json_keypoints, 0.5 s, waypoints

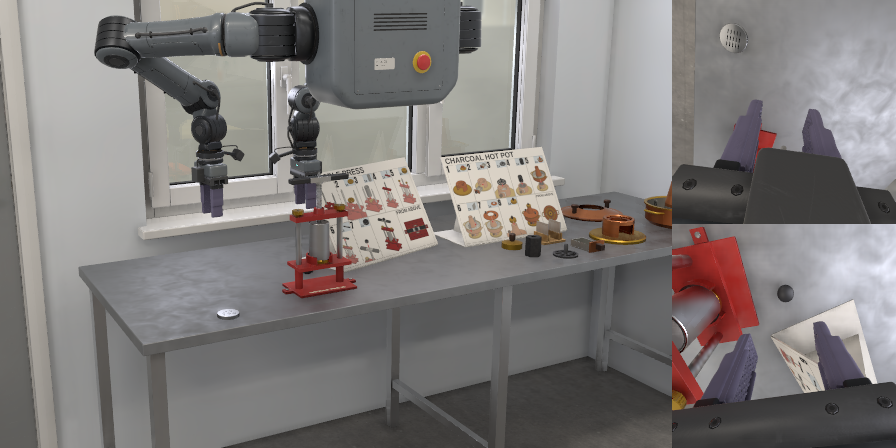R 437 -25 971, 0 0 -100, 100 1 0, 56. L 331 288 1006, 0 0 -100, 99 11 0, 42. Base. Camera -1715 1017 1529, 86 -45 -25, -47 -88 0
{"right": {"points": [436.9, -24.5, 1091.2, 399.0, -25.0, 971.2, 474.7, -24.3, 971.2]}, "left": {"points": [331.1, 288.4, 1126.3, 362.0, 291.6, 1006.4, 300.4, 285.1, 1006.3]}, "base": [0.0, 0.0, 0.000]}

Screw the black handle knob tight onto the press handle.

{"right": {"points": [439.0, -27.9, 898.9, 401.0, -28.8, 779.0, 476.7, -27.5, 778.9]}, "left": {"points": [331.1, 288.8, 1126.6, 362.1, 291.9, 1006.6, 300.5, 285.4, 1006.5]}, "base": [-0.1, 0.0, 0.000]}
